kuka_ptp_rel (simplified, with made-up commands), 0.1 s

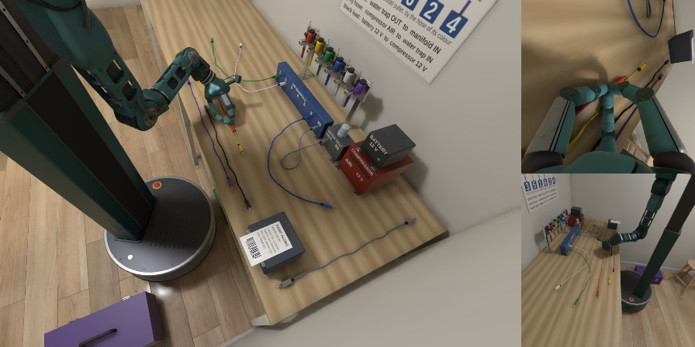R joints -72 4 96 -38 -81 165, 327 233 777, 51 -57 -64, -43 -81 38, 4, tips 0 -10 152, 9 5 151, -9 5 152. Torso joints 644. Base. Camera 441 -419 1432, 3 55 -84, 99 9 9

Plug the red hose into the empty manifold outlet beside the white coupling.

GRIP(0.0)
SET_thumb({thumb_x 0.0, thumb_y 1.5, thumb_z -0.6})
SET_index({index_x -1.6, index_y -0.8, index_z -0.7})
SET_middle({middle_x 1.5, middle_y -0.8, middle_z -0.7})
